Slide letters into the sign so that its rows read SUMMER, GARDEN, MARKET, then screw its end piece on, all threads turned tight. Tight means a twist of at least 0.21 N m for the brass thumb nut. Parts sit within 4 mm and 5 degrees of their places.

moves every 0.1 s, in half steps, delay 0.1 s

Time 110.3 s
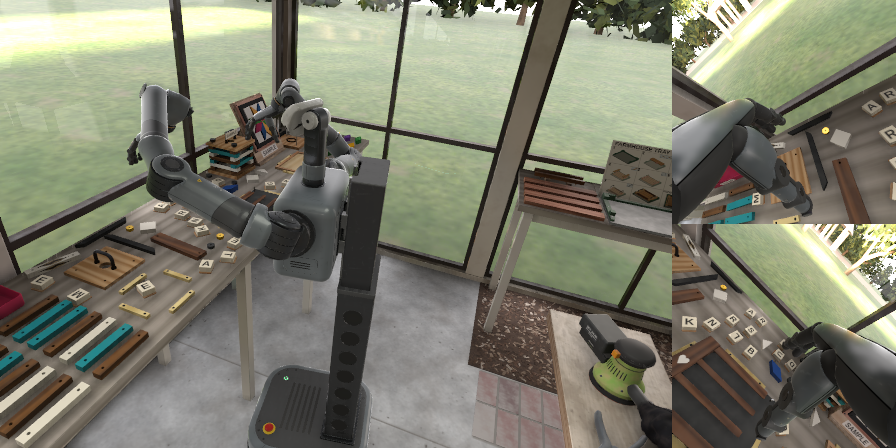C531 R437647654500600500401500516096t517487622i529606624m506607625r482607621e524660643 L363642570500600500598500483096t517513622i529394623m506393625r482393621e407614481

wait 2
Lr501511502
Lr504542495
Lr505563468
Lr504553450
Lr501526456
hold
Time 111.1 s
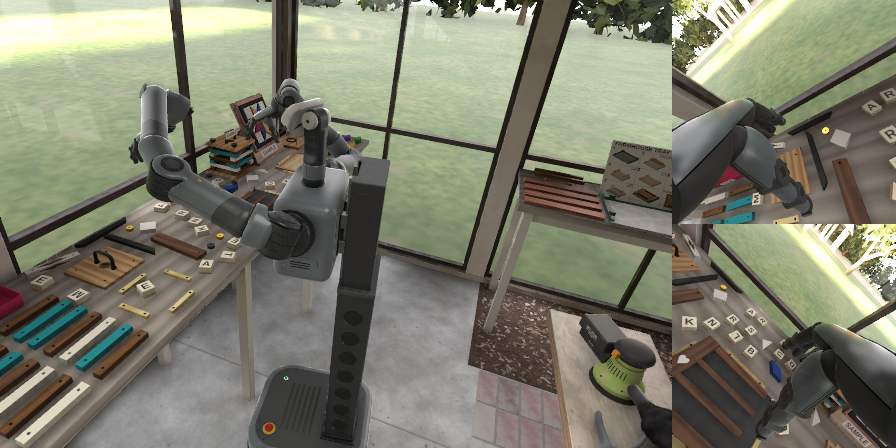C531 R437647654500600500401500517096t517487622i529606624m506607625r482607621e524660643 L363642570500600500598500483096t517513622i529394623m506393625r487459584e407614481

Lr500501492
Lr500500495
Lr500499496
L504502504504502498500
L512506512510502492500
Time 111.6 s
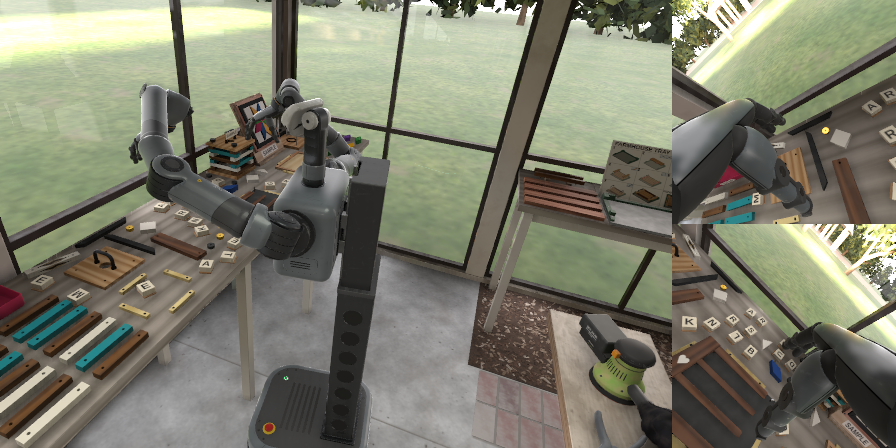C531 R437647654500600500401500517096t517487622i529606624m506607625r482607621e524660643 L363642571500600500598500483096t517513622i529394623m506393625r487460568e407614480

L520512520516504486500e494510496
L525514529520506482500e494512492
L533514535526506479500e492516488
L543510539535504473500e490522484
L551504543541502465500e488528480
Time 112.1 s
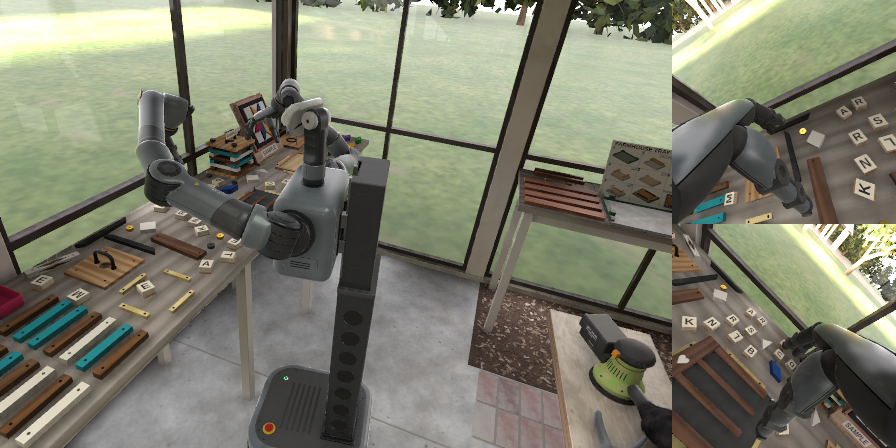C531 R437647654500600500401500517096t517487622i529606624m506607625r482607621e524660643 L370645578516597518597488477096t517513622i529394623m506393625r487460567e405618478

L555494545547502457500e486534480
L559482547551500451500e489534476
L557468543555496443500e489538474
L553450539559492435500e489542470
L543432529562488427500e489548470
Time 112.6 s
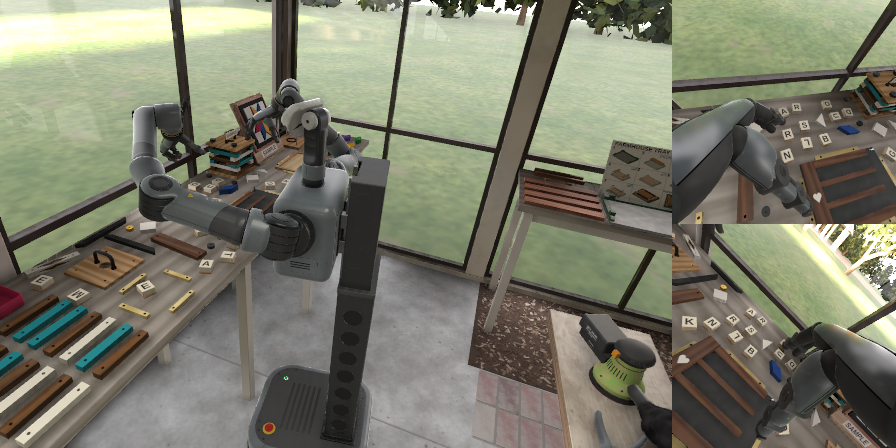C531 R437647654500600500401500517096t517487622i529606624m506607625r482607621e524660643 L387639592552564556585460466096t517513622i529394623m506393625r487460567e402627472

L526418517562484421500e491552468
L500406502562478413500e493554466
L474402487560476403500e497552460
L445408469558474397500e499556458
L413424452554470391500e501560460
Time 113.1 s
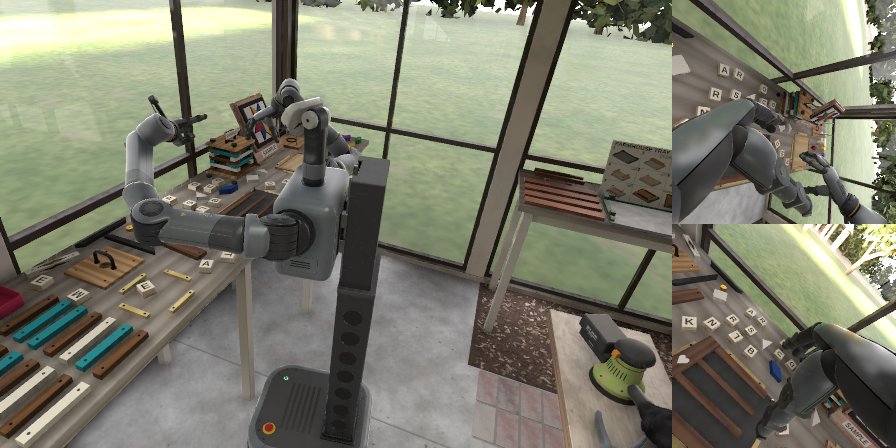C531 R437647654500600500401500516096t517487622i529606624m506607625r482607621e524661643 L388613594556477580546429447096t517513622i529394623m506393625r487460567e401640463

L383442437551468385500e507558458
L360472423549466377500e509560460
L340510408547462371500e513558456
L326550392547460363500
L325588378547458357500
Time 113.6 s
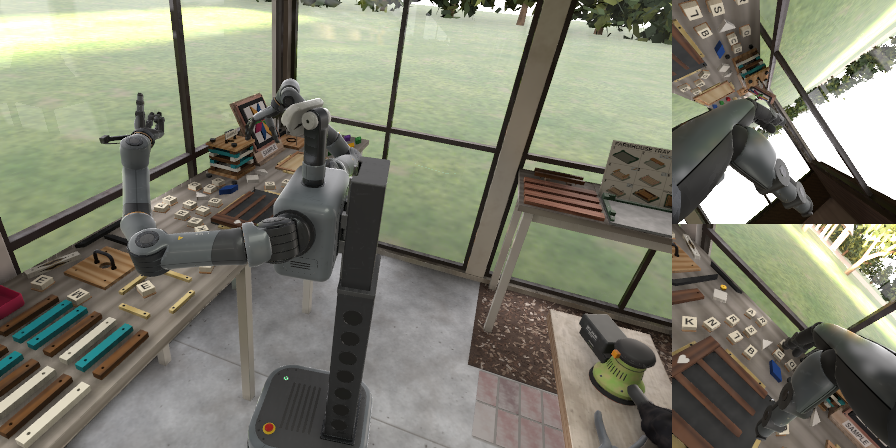C531 R437647654500600500401500516096t517487622i529606624m506607625r482607621e524661643 L355602577480426565492435424096t517513622i529394623m506393625r487460567e402652454

L339616368547456359500
L367632367547454365500e519544470
L399638368549452371500e519540474
L433636372549450381500e519534476
L457626377548446391500e516528480
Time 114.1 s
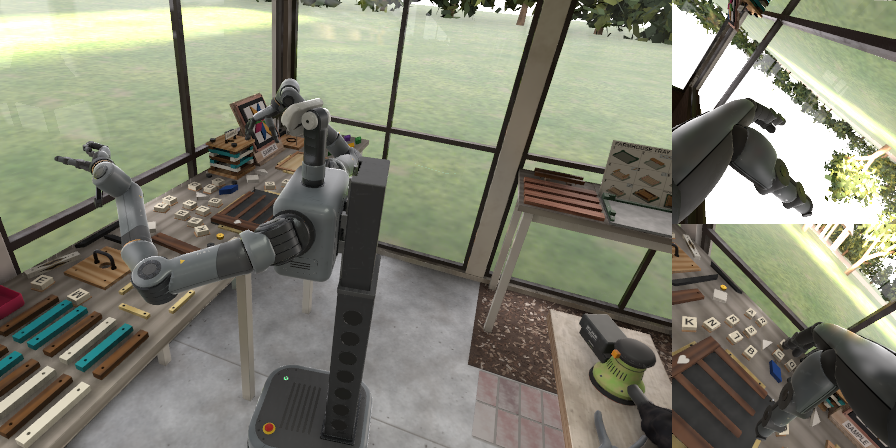C531 R437647654500600500401500516096t517487622i529606624m506607625r482607621e524660643 L311638539401505513487504401096t517513622i529394623m506393625r487460567e408665443

L479618385546446399500e516526482
L498608394544446409500e514522484
L514596404540446417500e514518484
L524584417536448427500e512516486
L532574429531452435500
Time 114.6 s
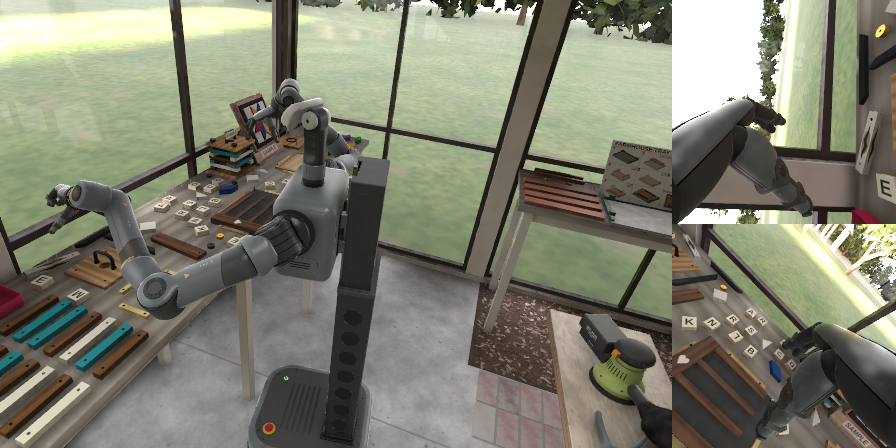C531 R437647654500600500401500516096t517487622i529606624m506607625r482607621e524660643 L310670510440579491549528418096t517513622i529394623m506393625r487460567e412671439

L535562439527458443500
L535550449521462448500
L533540459517466456500
L529530467513472464500
L525524475509478472500
